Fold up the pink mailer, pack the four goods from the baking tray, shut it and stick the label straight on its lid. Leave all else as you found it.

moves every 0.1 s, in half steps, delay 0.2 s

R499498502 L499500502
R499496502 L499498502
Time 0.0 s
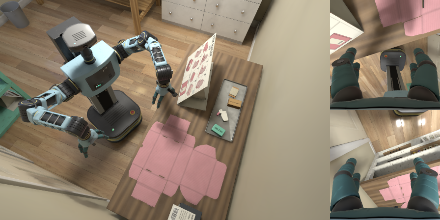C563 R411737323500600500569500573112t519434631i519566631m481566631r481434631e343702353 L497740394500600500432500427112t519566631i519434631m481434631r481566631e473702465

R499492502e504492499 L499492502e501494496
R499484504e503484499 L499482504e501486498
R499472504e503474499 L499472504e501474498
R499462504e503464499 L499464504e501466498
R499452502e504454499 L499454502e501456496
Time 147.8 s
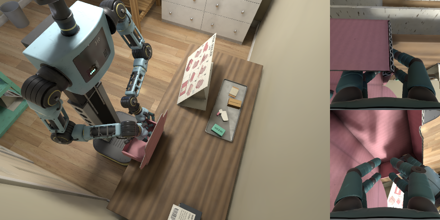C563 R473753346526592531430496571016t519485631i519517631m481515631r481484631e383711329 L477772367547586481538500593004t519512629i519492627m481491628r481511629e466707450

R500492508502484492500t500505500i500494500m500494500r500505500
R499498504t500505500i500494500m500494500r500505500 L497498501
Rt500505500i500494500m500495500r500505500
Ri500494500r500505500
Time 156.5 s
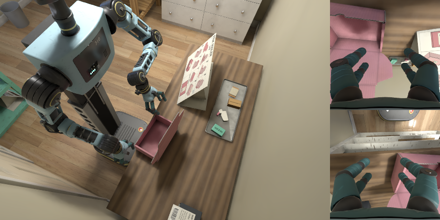C563 R449755317517598508539486591061t518462631i519539631m481538631r481461631e369709342 L490736377546586480540500592075t518546631i519454631m481454631r481546631e480698463

L508500509503500499500
L527498521509498499500e523480507
L554494542515494498500e543458516
L584486566523490501500e561434527
L612472591527482502500e571410541
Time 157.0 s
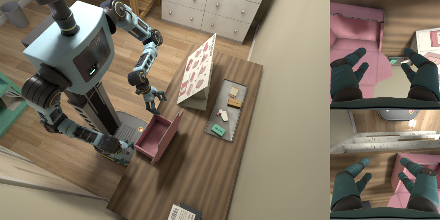C563 R448755317517598508539486591061t518462631i519539631m481538631r481461631e369709342 L492736378547586481540499592075t518546631i519454631m481454631r481546631e481697463

L635450617530474503500e572386552
L645422639530462505500e566366564
L644392656527452508500e550350574
L631362666517442512500e526344584
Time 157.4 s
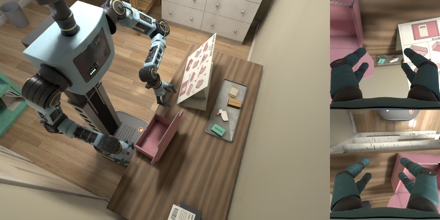C563 R449755317517598508539486591061t518462631i519539631m481538631r481461631e369709342 L508732391547588497533486593075t518546631i519454631m481454631r481546631e492684469

L605340669507436517500e499350590
L574328661494432519500e472364596
Re502500501 L539328646483434522500e453382592
Re502502501 L510336624472438523500e438406585
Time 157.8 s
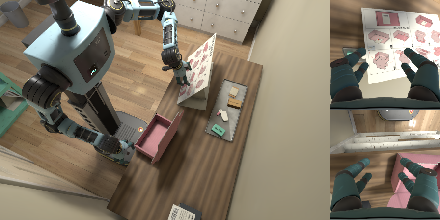C563 R449755317517598508539486591061t518462631i519539631m481538631r481461631e369709342 L530713417540590519507476597075t518546631i519454631m481454631r481546631e497660482

L488350601464446522500e431432575
L474370578461456519500e432458563
L470394556462466515500e438476552
L471422539469476511500e453488536
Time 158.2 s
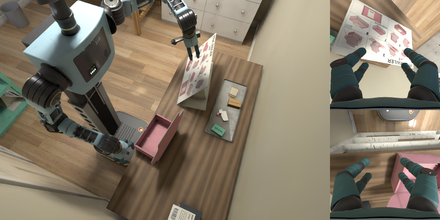C563 R449755317517598508539486591061t518462631i519539631m481538631r481461631e369709342 L534687439522596518475488596075t518546631i519454631m481454631r481546631e489643497

L478448523479484508500e468492522
L486472510487492507500
hold
hold
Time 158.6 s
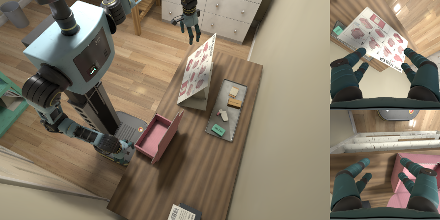C563 R449755317517598508539486591061t518462631i519539631m481538631r481461631e369709342 L530673446513599502460504592075t518546631i519454631m481454631r481546631e480640504

hold
hold
hold
hold
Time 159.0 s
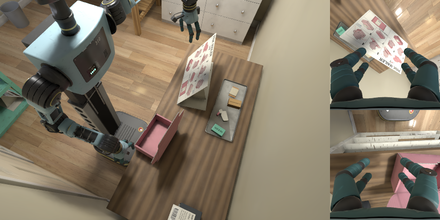C563 R449755317517598508539486591061t518462631i519539631m481538631r481461631e370709342 L529672447512599500459505591075t518546631i519454631m481454631r481546631e479640505

L495498496
hold
hold
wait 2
B500501498
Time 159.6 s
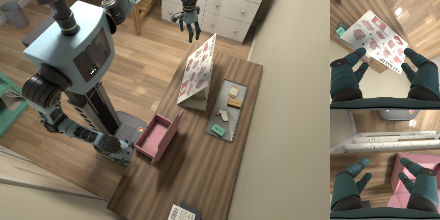C563 R449755317517598508539486591061t518462631i519539631m481538631r481461631e369709342 L529671446512599500459505591075t518546631i519454631m481454631r481546631e479640505

B499504492
B497508483
L497498501 B495513473
B494517464
B493522455
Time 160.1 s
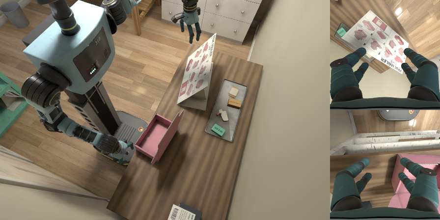C563 R447755317517598508541486590061t518462631i519539631m481538631r481461631e368709345 L530671444512599500461505592075t518546631i519454631m481454631r481546631e482640504

B492526446
B491530439
L499500502 B490533432
B490535427
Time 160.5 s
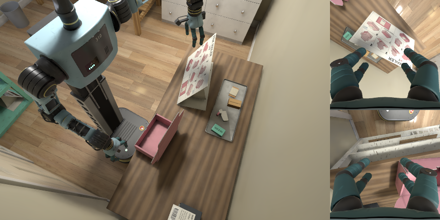C563 R437755321518598505552486584061t518462631i519539631m481538631r481461631e362709358 L535671437512599498473505596075t518546631i519454631m481454631r481546631e495640503

B489538422
B489540419
B488541416
B488541414
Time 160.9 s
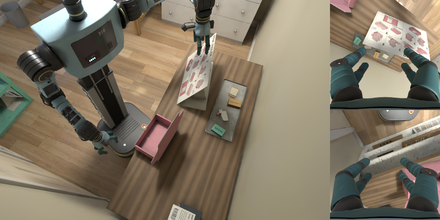C563 R422755330518598502568486572061t518462631i519539631m481538631r481461631e357709381 L542671423511599496493505600075t518546631i519454631m481454631r481546631e516640495

B488542414
B489541415
B489540418
B489538421
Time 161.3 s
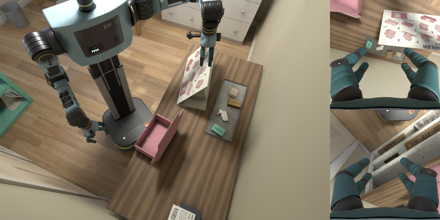C563 R407755344518598497584486553061t518462631i519539631m481538631r481461631e356709410 L547671406509599493518505598075t518546631i519454631m481454631r481546631e539640482

B489536426
B490534431
B491531437
B492527444
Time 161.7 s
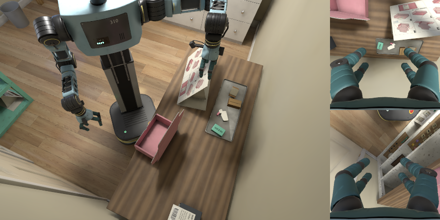C563 R397755360517598493594486533061t518462631i519539631m481538631r481461631e362709436 L547671388507599491540505592075t518546631i519454631m481454631r481546631e556640464

B493522453
B494518462
B495514471
B497510480
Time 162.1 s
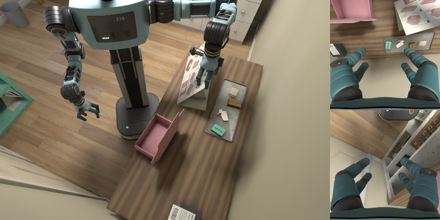C563 R392755373515598490598486517061t518462631i519539631m481538631r481461631e370709453 L545671376506599490554505584075t518546631i519454631m481454631r481546631e566640449

B498505490
hold
hold
hold
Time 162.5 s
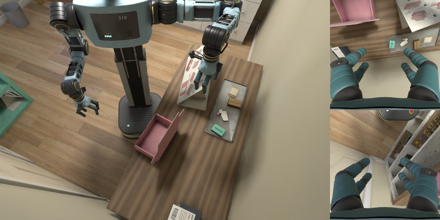C563 R391755378515598489598486511061t518462631i519539631m481538631r481461631e374709460 L543671371505599490559505580075t518546631i519454631m481454631r481546631e569640443

R499504502 L497504503
R499516502e500516500 L499516502e500516500
R499532502e500534500 L499532504e500534500
R497550501e500550500 L499548502e500550500
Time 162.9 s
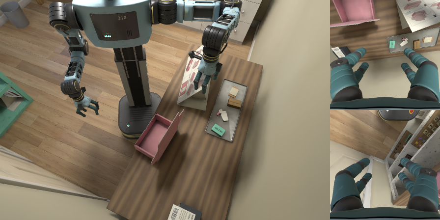C563 R390755378515598489598486511061t518462631i519539631m481538631r481461631e374709460 L543671371505599490559505580075t518546631i519454631m481454631r481546631e569640444

R497564501e500556500 L497562501e499558502
R497566501e499556502 L497564501e499558502
R499562502e499556502 L497562503e499558502
R499556504e499556502 L497556503e500556500
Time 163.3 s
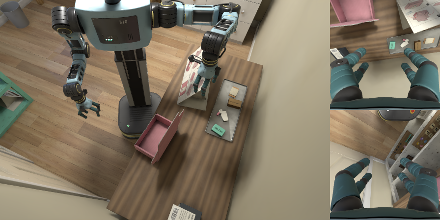C563 R391762378515598489598486511061t518462631i519539631m481538631r481461631e374715460 L543678371505599490559505580075t518546631i519454631m481454631r481546631e569646444

R499556502e500556500 L497556503e500556500
R497554501e500556500 L497554501e501556498
R497556501e500556500 L497554501e501556498
R497556501e500556500 L499554502e500556500
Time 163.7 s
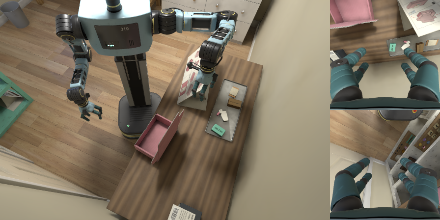C563 R391772378515598489598486511061t518462631i519539631m481538631r481461631e374724460 L543688372505599490559505580075t518546631i519454631m481454631r481546631e569655444

R499554502e500556500 L499552502e500556500
R499550502e500556500 L499548504e500554500
R499538502e501554498 L497538503e499550496
R497524501e501538498 Le499534496
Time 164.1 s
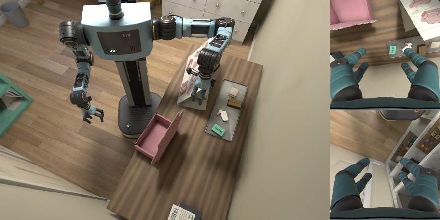C563 R391781378515598489598486511061t518462631i519539631m481538631r481461631e374733460 L543697371505599490559505580075t518546631i519454631m481454631r481546631e569664444

L497510501
hold
hold
hold
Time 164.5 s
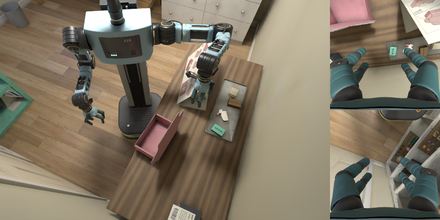C563 R391786378515598489598486511061t518462631i519539631m481538631r481461631e374740460 L543702372505599490559505580075t518546631i519454631m481454631r481546631e569671444

L550510522502496501500t500495500i500505500m500505500r500495500
L605524541503490503500
L647540560503486503500t501500500i500502500m500501500r500499500
L659554568505484504500t500494500i500510500m500509500r500490500
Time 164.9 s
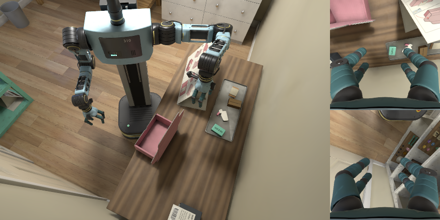C563 R390786378515598489598486511061t518462631i519539631m481538631r481461631e374740460 L546703373505599490559505581071t518543631i519456631m481456631r481544631e569671445

L656570571506484502500t500500499i500501500m500501500r500499500
L650582570506482502500t500494500i500508500m500508500r500492500
L640598568506482502500t500501500i500497500m500498500r500503500e488516559
L632608568506484502500e488514545
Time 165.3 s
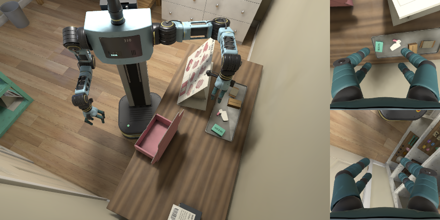C563 R391786378515598489598486511061t518462631i519539631m481538631r481461631e374740460 L571712383503600493552504586062t519540631i519462631m481461631r481539631e569675459

L622622567504484501500i500496500r500504500e492512531
L614630565504484499500e495508517
L602642563504484499500e499504504
L592644560504484499500e502506488
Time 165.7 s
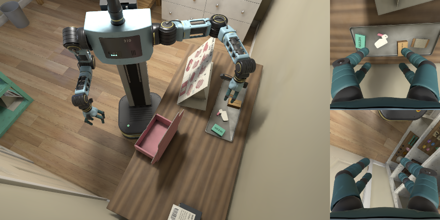C563 R391786378515598489598486511061t518462631i519539631m481538631r481461631e374741460 L593730393501600496543503590064t519540631i519460631m481460631r481540631e568677467

L577638555504484501500
L561622546504486499500
L540582533
L519544519
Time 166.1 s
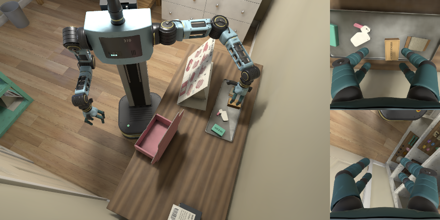C563 R391786378515598489598486511061t518462631i519539631m481538631r481461631e374740460 L607753402499600499535501594065t519541631i519459631m481459631r481541631e568678466

L506514508
hold
hold
hold
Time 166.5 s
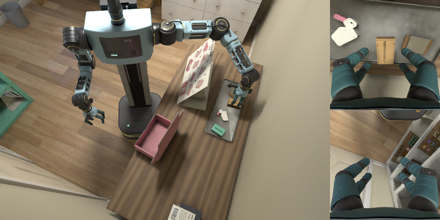C563 R391786378515598489598486511061t518462631i519539631m481538631r481461631e374740460 L611761405500600500533500595065t519541631i519459631m481459631r481541631e569678462

hold
hold
L499498497
hold
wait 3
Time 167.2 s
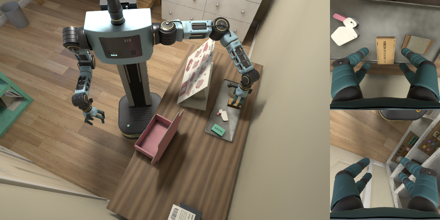C563 R391786378515598489598486511061t518462631i519539631m481538631r481461631e374740460 L611761404500600500533500595065t519541631i519459631m481459631r481541631e569678462

L500522500
L501546496
L501566496
L501570496
L500562500
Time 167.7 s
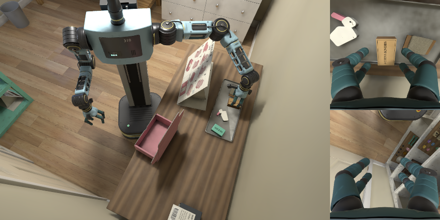C563 R390786378515598489598486511061t518462631i519539631m481538631r481461631e374740460 L611764404500600500533500595065t519541631i519459631m481459631r481541631e569678460

L499548502t500495500i500505500m500505500r500495500
L499530502
Lt500495500i500505500r500495500
Lt500501500i500505500m500505500r500495500
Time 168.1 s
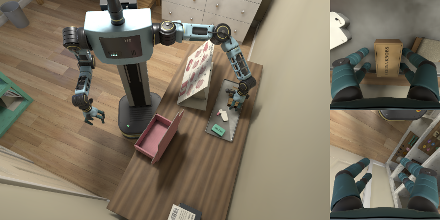C563 R391786378515598489598486511061t518462631i519539631m481538631r481461631e374740460 L612775403500600501533500595063t519540631i519460631m481460631r481540631e570679453

Li500505500m500505500r500495500
L499502502500500500500t500502500i500505500r500495500
Li500505500m500505500r500495500
Li500505500m500505500r500495500
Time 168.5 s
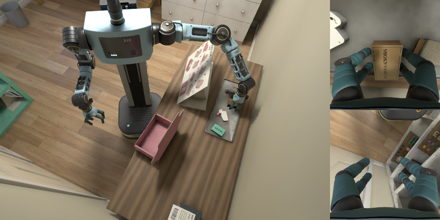C563 R390786378515598489598486511061t518462631i519539631m481538631r481461631e374740460 L612776403500600500533500595056t519537631i519465631m481465631r481536631e570680452

Li500505500m500505500r500495500
Li500505500m500505500r500495500
Li500505500m500505500r500499500
Li500501500m500502500
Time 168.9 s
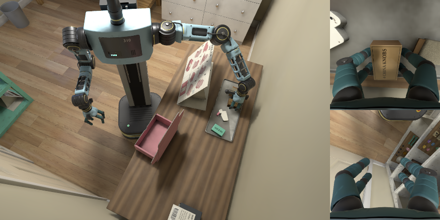C563 R390786378515598489598486511061t518462631i519539631m481538631r481461631e374740460 L612776403500600500532500595053t519538631i519469631m481469631r481534631e570680452

Lt500494499i500509498m500509498r500490498
Lt500487498i500518495m500519495r500480496
Lt500483497i500526492m500526492r500472493
hold
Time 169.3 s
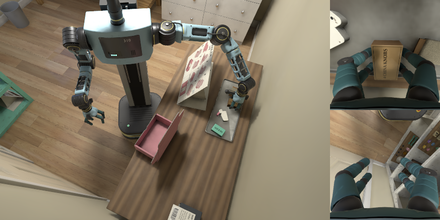C563 R390786378515598489598486511061t518462631i519539631m481538631r481461631e374740460 L612776403500600500532500595047t519535631i519472631m481471631r481534631e570680452

L497498501
L497478501i500523493
L493452496500502500500
L473422471500512500500
L449398442500524500500
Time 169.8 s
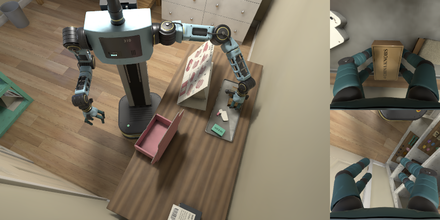C563 R391786378515598489598486511061t518462631i519539631m481538631r481461631e374740460 L612775403500600500533500595044t519534630i519473631m481473631r481533631e570680452

L427386423500534500500
L415382415500540500500
L406382419500542500500
L400382425500542500500
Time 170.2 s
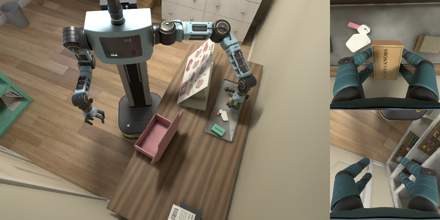C563 R390786378515598489598486511061t518462631i519539631m481538631r481461631e374740460 L604760395500600500544500590044t519533630i519473631m481472631r481533631e569678457

L389386434500540500500
L379390444501540503500
L369396455501540503500
L360404465501542503500
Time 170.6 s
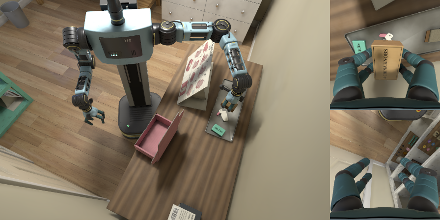C563 R391786378515598489598486511061t518462631i519539631m481538631r481461631e374740460 L588742383501600499563500577044t519533630i519473631m481472631r481533631e570677457

L353414475500542500500
L346426484500542500500
L340436490502542501500
L334448495501542503500
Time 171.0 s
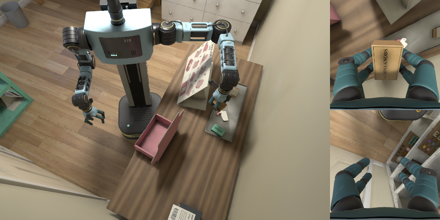C563 R391786378515598489598486511061t518462631i519539631m481538631r481461631e374740460 L566727377501600499579500561044t519533630i519473631m481472631r481533631e570675454

L330460500501542503500
Re498500499 L329470504501540503500e494478431
L327482505501540503500
L327490503501540503500
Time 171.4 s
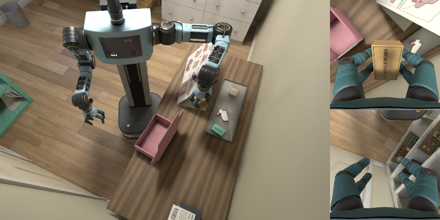C563 R391786378515598489598486511061t518462631i519539631m481538631r481461631e374740460 L541719376501600500591499542044t519533630i519473631m481472631r481533631e570674447

L326502501501542503500
L328510495501542503500
L330522489499542502500e439476366
L332532481499542502500e425482364
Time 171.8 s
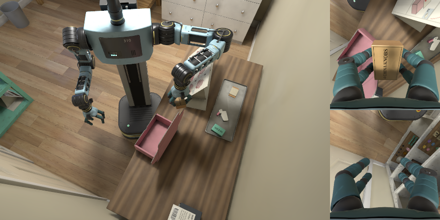C563 R391786378515598489598486511061t518462631i519539631m481538631r481461631e374740460 L514718376501600500598499521044t519533630i519473631m481472631r481533631e567670432

L338542469499542502500e410490365
L344552456499540502500e397502372
L356564439499540504500e387516384
L374574421499540504500
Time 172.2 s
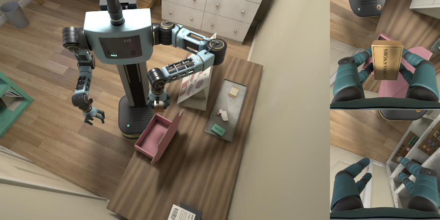C563 R390786378515598489598486511061t518462631i519539631m481538631r481461631e374740460 L488723372501600500600499498044t519533630i519473631m481472631r481533631e556667410

L402584403499542504500
L434592388499542502500
L478596382497542501500
L518596382497540501500
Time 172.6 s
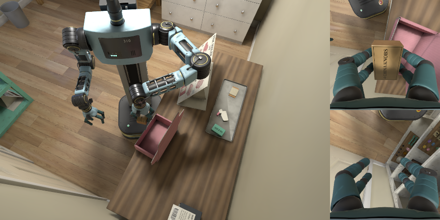C563 R390786378515598489598486511061t518462631i519539631m481538631r481461631e374740460 L468735358501600501597500476044t519533630i519473631m481472631r481533631e538670393

L550588398495538503500e478542491
L567574420495532503500
L555548452496522501500
hold
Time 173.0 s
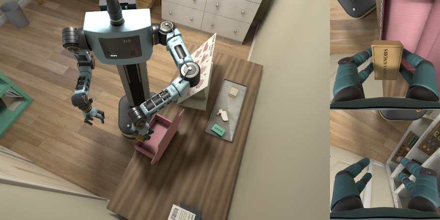C563 R390786378515598489598486511061t518462631i519539631m481538631r481461631e374740460 L470750340500600502589501455044t519533630i519473631m481472631r481533631e528679387

L513508493
hold
hold
hold
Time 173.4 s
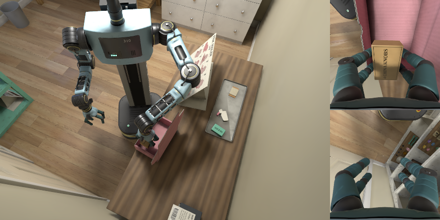C563 R390786378515598489598486511061t518462631i519539631m481538631r481461631e374740460 L476755336500600500586500449044t519533630i519473631m481472631r481533631e528681388

hold
hold
L501498503
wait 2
L507520498
L515544492
L518566489
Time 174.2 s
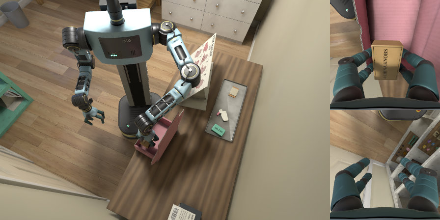C563 R390786378515598489598486511061t518462631i519539631m481538631r481461631e374740460 L476755336500600500586500449044t519533630i519473631m481472631r481533631e529681388

L518574491500498500500
L513576493
L509574497
L507564498
